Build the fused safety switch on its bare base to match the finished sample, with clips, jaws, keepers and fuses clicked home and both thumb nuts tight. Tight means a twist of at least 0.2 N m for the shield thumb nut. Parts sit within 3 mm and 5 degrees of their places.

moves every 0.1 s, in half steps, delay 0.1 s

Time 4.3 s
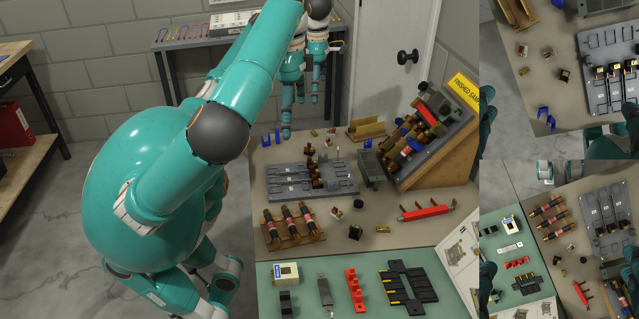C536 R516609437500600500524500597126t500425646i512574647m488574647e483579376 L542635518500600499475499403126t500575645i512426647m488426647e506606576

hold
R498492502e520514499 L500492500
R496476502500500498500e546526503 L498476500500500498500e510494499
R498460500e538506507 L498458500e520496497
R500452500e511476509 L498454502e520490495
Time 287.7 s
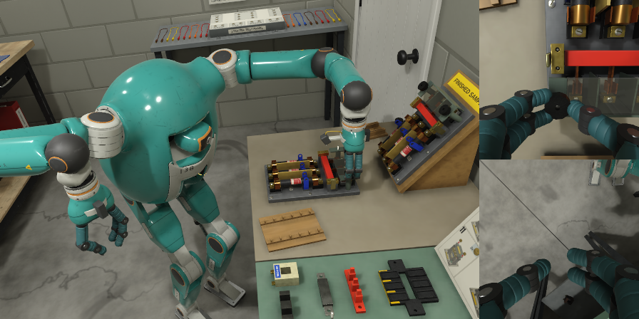C536 R414651392500600500563500578016t500483645i512516646m488516647e341602410 L557674465500600500503500600013t500516644i512485646m488487646e552626538

L498498501500508500500t500460471i500537478m500535478
L500498500500550500500
L500498500500586500500
L500498500500566500500
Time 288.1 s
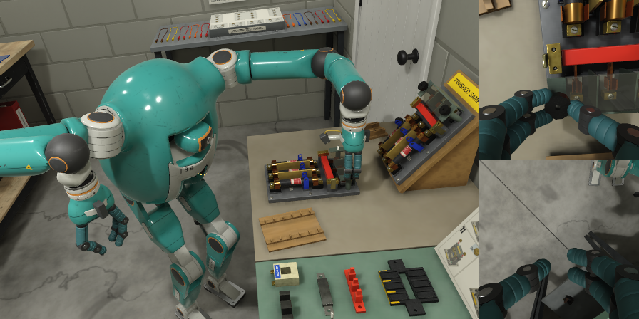C536 R414651392500600500563500578016t500483645i512516646m488516647e341602410 L557674465500600500519500598013t500516644i512485646m488487646e552626539

Lt500463476i500534481m500532482
L501498502502504499500t500468481i500530484m500528485
Lt500470484i500528486m500526487
Lt500468482i500530485m500528486
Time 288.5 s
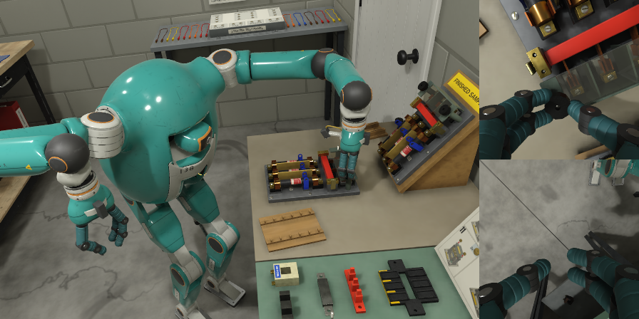C536 R414651392500600500563500578016t500483645i512516646m488516647e341602410 L558674464500600499546501589013t500516644i512485646m488487646e552627538

L501498502500508500500t500463475i500535480m500532481
L500498500500548500500t500459471i500537478m500535478
L500498500500586500500e500494500
L500498500502566499500
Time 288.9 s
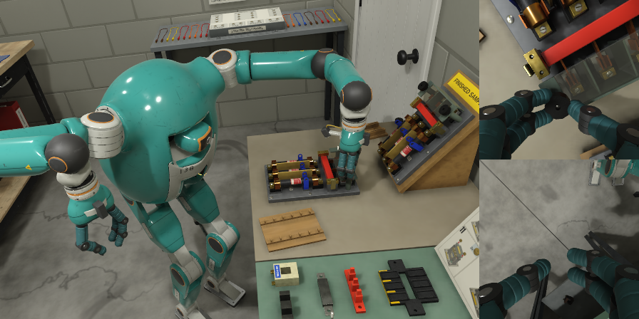C536 R414651392500600500563500578016t500483645i512516646m488516647e341602410 L558674464500600500559500581013t500517644i512485646m488487646e552627538

L501498502502526499500t500463476i500534481m500532482
Lt500466480i500531483m500529484
L501498502500500500500t500463475i500534480m500532481
Lt500459471i500537477m500535478
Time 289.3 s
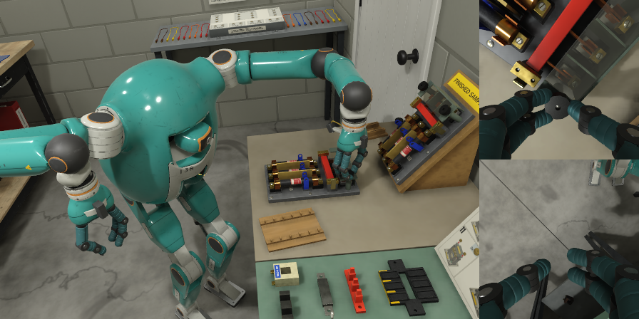C536 R414651392500600500563500578016t500483645i512516646m488516647e341602410 L558674464500600500580500560014t500517644i512485646m488487646e552626538

L501498502500508500500
L500498500500548500500
L500498500500584500500
L500498500500566500500
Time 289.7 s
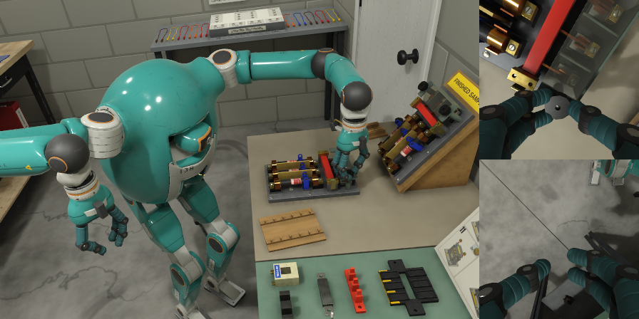C536 R414651392500600500563500578016t500483645i512516646m488516647e341602410 L558674464500600500592500539013t500517644i512485646m488488646e552626538

Lt500463476i500534481m500532481
Lt500467480i500531483m500529484
Lt500468482i500530485m500528486
L501498502500508500500t500463475i500535480m500532481
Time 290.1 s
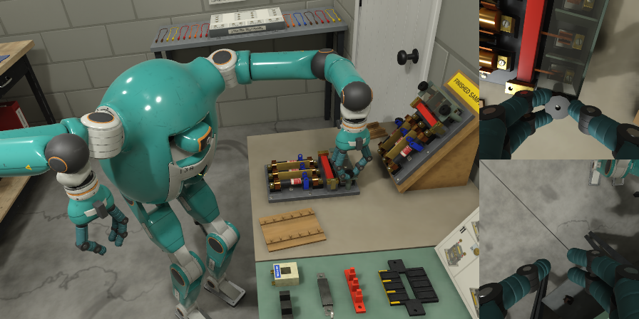C536 R414651392501600500563500578016t500483645i512516646m488516647e341602410 L557674464500600500598500520014t500517644i512485646m488487646e552627538

L500498500500550500500t500459471i500537477m500535478
L500498500500586500500e499494498
L500498500500566500500
L502498499500526500500t500463476i500535480m500532481
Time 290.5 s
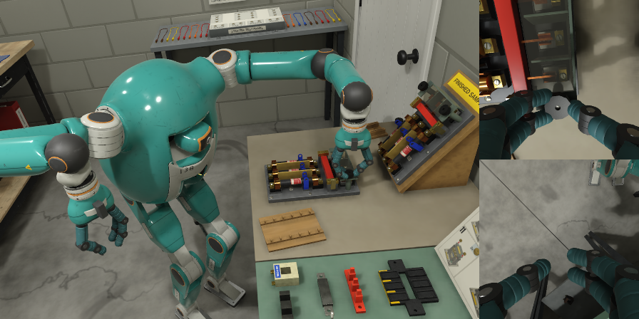C536 R414650392501600500563500578016t500483645i512516646m488516647e341602410 L557674464500600500598500480013t500516644i512485646m488487646e552627537

Lt500460472i500538477m500535478
hold
L500498500499508498500
L500498500499548498500
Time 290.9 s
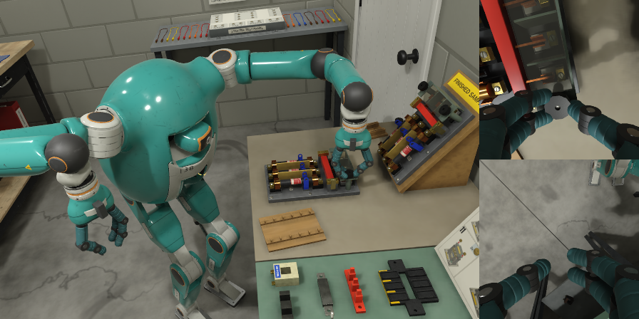C536 R414651392500600500563500578016t500483645i512516646m488516647e341602410 L557674464499600500597501474013t500516644i512485646m488487646e552626537

L500498500500584500500
L500498500500566500500t500463476i500535480m500533481
L502498499500526500500t500460472i500538477m500535478
hold
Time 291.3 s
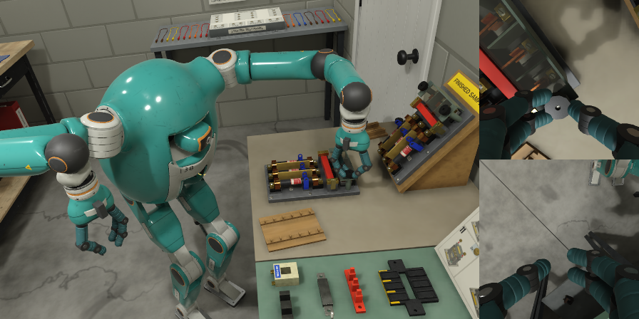C536 R414651392500600500563500578016t500483645i512516646m488516647e341602410 L557674464500600501577500437013t500517644i512485646m488487646e552627537

hold
L500498500498550501500
L499498498498590501500
L499498498500568500500e500494500
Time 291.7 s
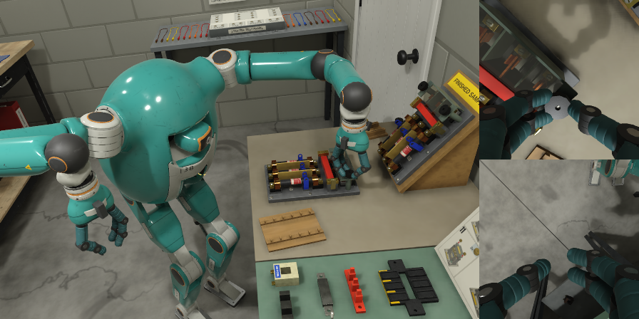C536 R414651392501600500563500578016t500483645i512516646m488516647e341602410 L557674464500600500560501420013t500516644i512485646m488487646e552627537

L500496500500526500500
hold
hold
Lt500468481i500530484m500528485
Lt500488495i500511496m500510496
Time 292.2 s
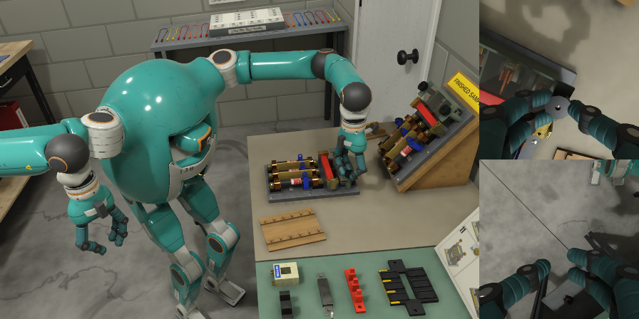C536 R414651392500600500563500578016t500483645i512516646m488516647e341602410 L557674464500600501542501409014t500517644i512485646m488487646e552627537

Lt500501500i500499500m500499500
Lt500502500i500498500m500498500
Lt500503500i500498500m500497500
Lt500503500i500497500m500497500
Lt500506501i500493500m500491500
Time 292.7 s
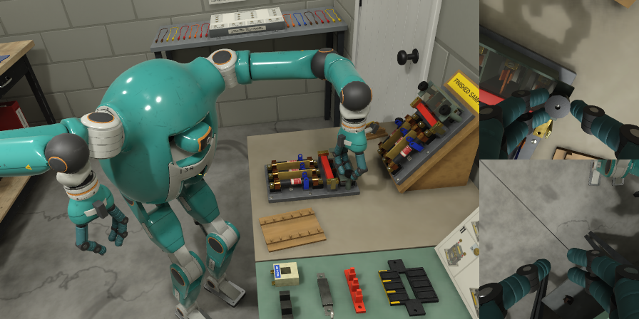C536 R414651392501600500563500578016t500483645i512516646m488516647e341602410 L557674464500600500542500409021t500520644i512481647m488483646e552626537

Lt500504501i500493500m500490500
L500502500i500496500m500493500
Lt500501500m500498500
L500502500500492500500t500501500
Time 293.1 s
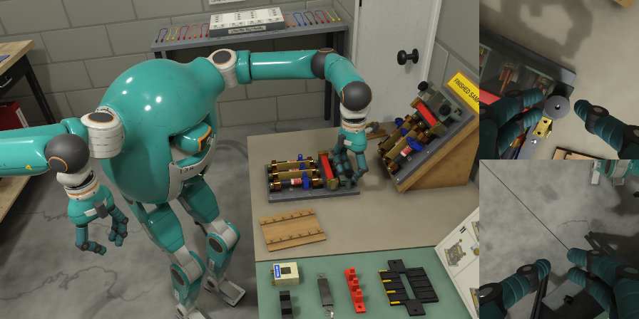C536 R414651392500600500563500578016t500483645i512516646m488516647e341602410 L557674464500600500542500409033t500524645i512475647m488475646e552626537

L498500501499452498500
L499498503499408498500
L500498504500386500500
L501500502500382500500e500496500
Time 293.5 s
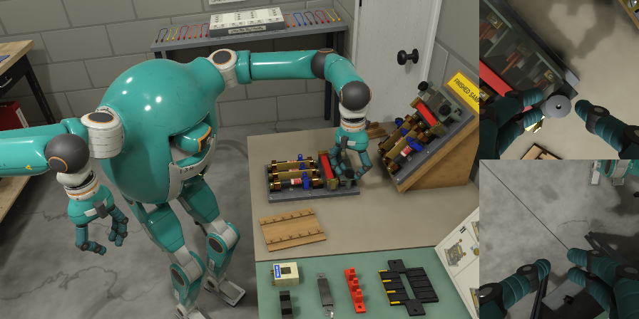C536 R414651392500600500563500578016t500483645i512516646m488516647e341602410 L557674464500600500578500437033t500525645i512475647m488475646e552627538

L501502502502382499500
L501500502502380499500
L499500503500380500500
L500500500500382500500e501494502
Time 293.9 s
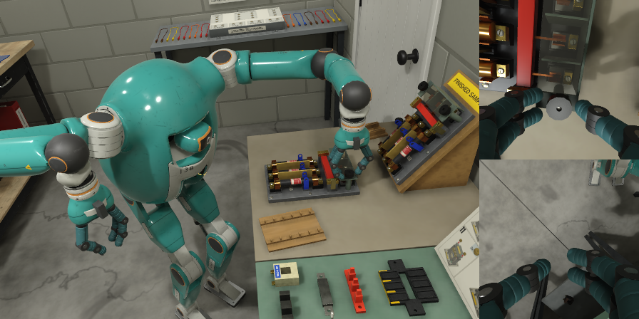C536 R414651392500600500563500578016t500483645i512516646m488516647e341602410 L557674464500600500598500520033t500525645i512475647m488475646e552627538

L501500502500380500500
L499498503501380497500
L498498501501382497500
L497500499500382500500
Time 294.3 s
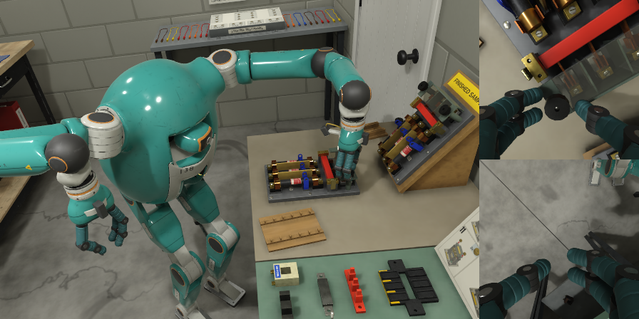C536 R414651392500600500563500578016t500483645i512516646m488516647e341602410 L557674465500600500547499588033t500525645i512475647m488475646e552626538

L500500500500380500500e500496504
L498500501500380500500
L498500501499380498500
L497502499502382499500
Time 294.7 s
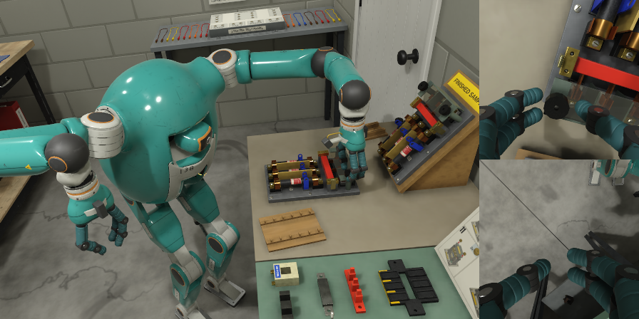C536 R414650392501600500563500578016t500483645i512516646m488516647e341602410 L557673465500600500473500596033t500525645i512475647m488475646e552626539

L499500498502382499500e499494498
L499500498499382498500
L500500500499380498500
L500502500500388500500t500496500i500505500m500504500
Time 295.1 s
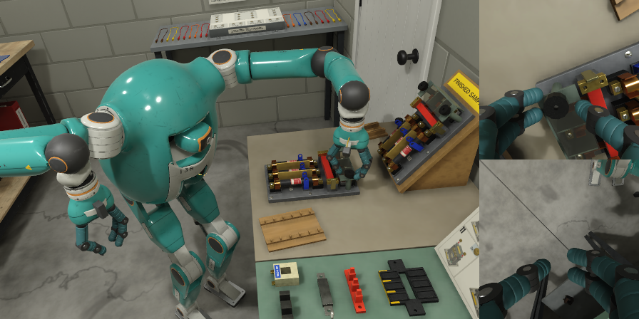C536 R414651392500600500563500578016t500483645i512516646m488516647e341602410 L556674465500600500405500530033t500525645i512475647m488475646e552625538

L502502499500430500500t500495500i500506500m500505500
L499500498500474500500
Lt500495500i500506500m500505500
L500500500t500496500i500506500m500505500
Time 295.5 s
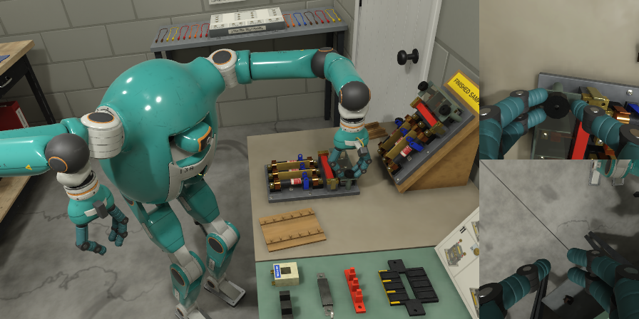C536 R414651392500600500563500578016t500483645i512516646m488516647e341602410 L556674464500600500401500488024t500521645i512480647m488479646e552626538

Lt500496500i500501499m500505500
L500500500t500492497i500508497m500506498
Lt500474486i500522490m500519491
Lt500466480i500529486m500526487
Lt500468481m500525488
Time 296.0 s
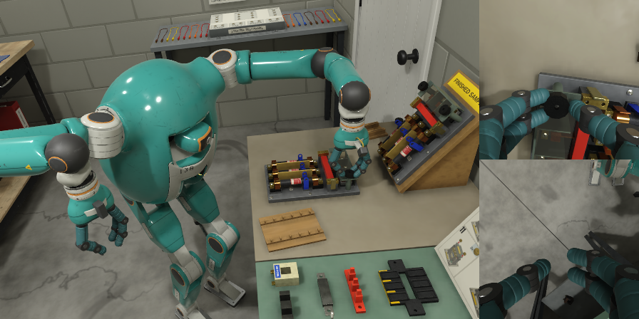C536 R414651392500600500563500578016t500483645i512516646m488516647e341602410 L556674464500600500401500488017t500517645i512482647m488483646e552626538

hold
Lt500465478i500532484m500527487
L500498500500508500500t500462473i500535481m500530484
L500498500500546500500t500459469i500538478m500533481e500492500
L501498497498590501500i500539478m500528484
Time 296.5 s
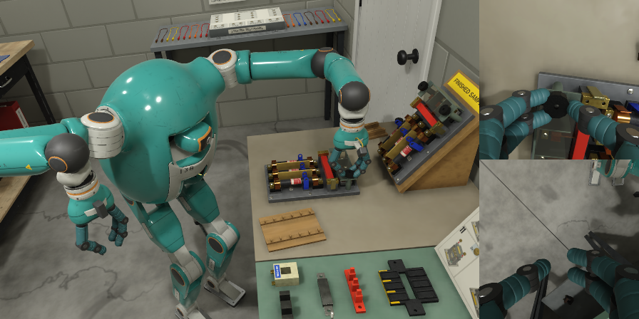C536 R414651392500600500563500578016t500483645i512516646m488516647e341602410 L556674465500600500401500489015t500516644i512483646m488486645e552626538

L500496496499614503500t500460471i500540477m500523487
L499496494499620503500m500521488
L498496495499620503500
L496496495500612500500e498496496
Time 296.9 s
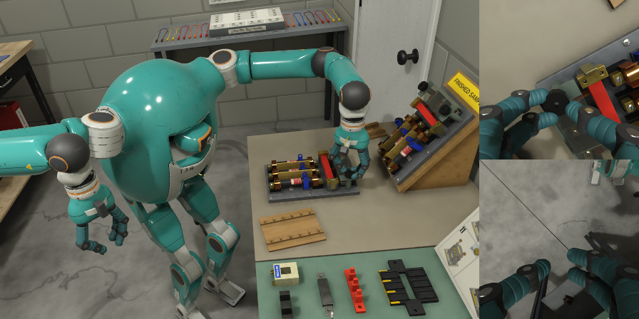C536 R414650392500600500563500578016t500483645i512516646m488516647e341602410 L557674466500600500420500560010t500514643i512482646m488492643e552626539

L493496494500572500500
L491496495501530502500i500542475
hold
hold
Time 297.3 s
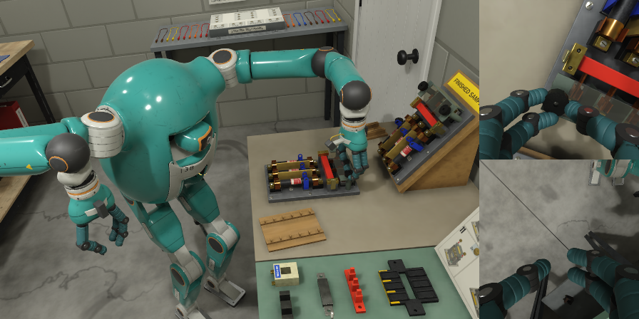C536 R414651392500600500563500578016t500483645i512516646m488516647e341602410 L558674466501600500461500592010t500514643i512481647m488492643e552626539

Lt500469480i500534483m500515492
Lt500488495i500513496m500505498
Lt500501500i500499500m500499500
Lt500502500i500498500m500498500
Lt500503500i500498500m500498500
Lt500503500i500497500m500497500
hold
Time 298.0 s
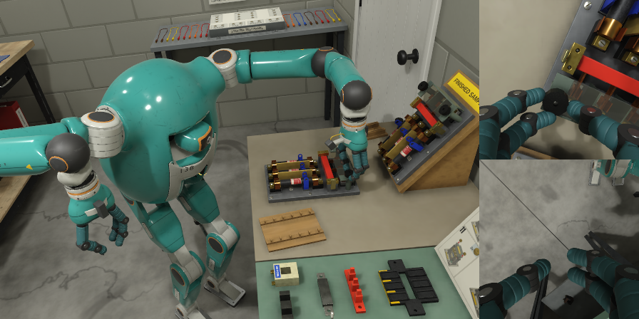C536 R414651392500600500563500578016t500483645i512516646m488516647e341602410 L558674466500600501461500592016t500517644i512477647m488490644e552626539

Lt500501500m500497500
Li500501500m500497500
L490498493m500496500
hold
Lm500496500
Lt500500502i500505500m500496504
Lt500499502i500506500m500497504
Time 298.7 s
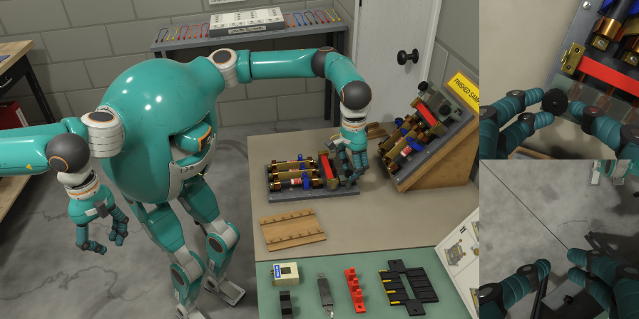C536 R414650392500600500563500578016t500483645i512516646m488516647e341602410 L558674466500600501461499592020t500519644i512477647m488488643e552626539

L490498493i500502499m500498503
Lt500496501m500501502
Lt500495500m500502501
Lt500495500m500502501
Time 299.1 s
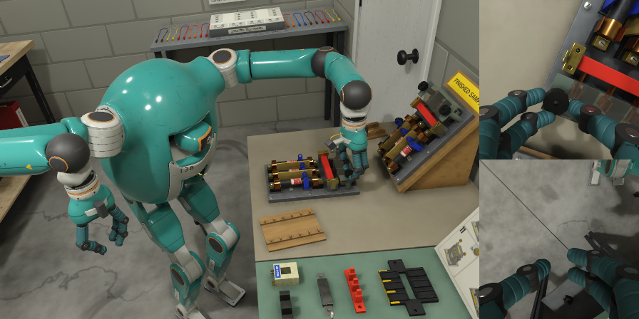C536 R414651392500600500563500578016t500483645i512516646m488516647e341602410 L558674465500600501461500592016t500517646i512478647m488490646e552626539

Lt500500499m500503501
Lm500504500
Lt500500499m500505500
Lt500490496i500506498m500506497
Lt500472486i500521493m500520490
Lt500459472i500532485m500531480
Lt500456466i500536481m500534476
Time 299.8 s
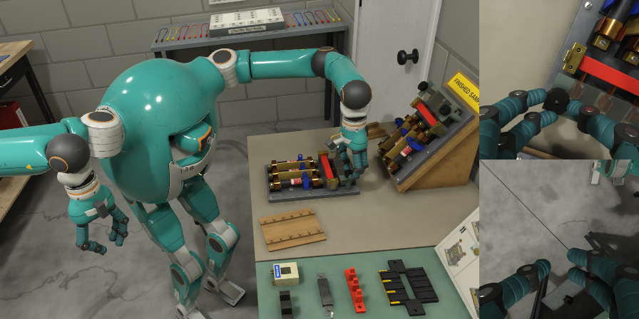C536 R414651392500600500563500578016t500483645i512516646m488516647e341602410 L558674465501600501461500592012t500515645i512480646m488493646e552626539

Lt500458467i500537480m500529480
L488498492498506501500t500460469m500522484
L492498491498530501500t500461470m500514490
L492498491501550502500
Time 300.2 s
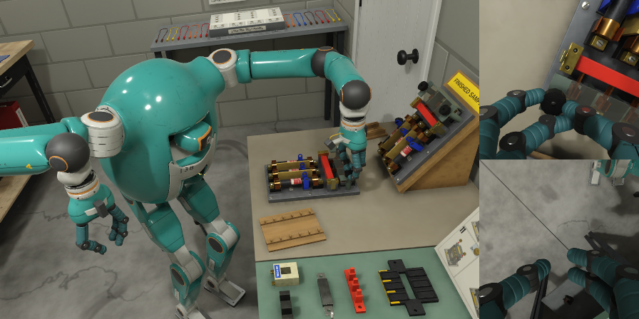C536 R414650392500600500563500578016t500483645i512516646m488516647e341602410 L558674466501600500462500593000t500511643i512478646m488510637e552626539

L492498491501540502500
hold
hold
hold
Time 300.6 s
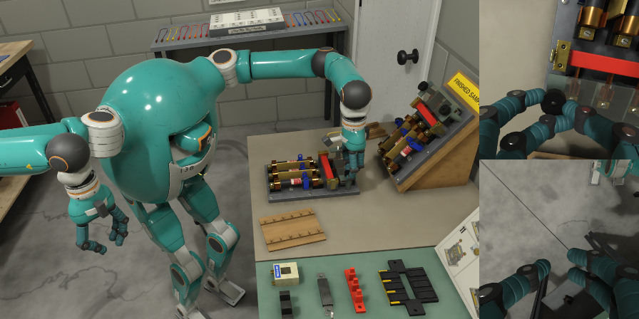C536 R414650392500600500563500578016t500483645i512516646m488516647e341602410 L558674466500600500484500599000t500512643i512478646m488510638e552626539

Lt500478488i500522492m500507495
Lt500499500i500501500m500501500
Lt500501500i500499500m500499500
L490500493t500502500i500497500m500497500
Lt500502499i500496500m500496500
Lt500506500i500494500m500484504
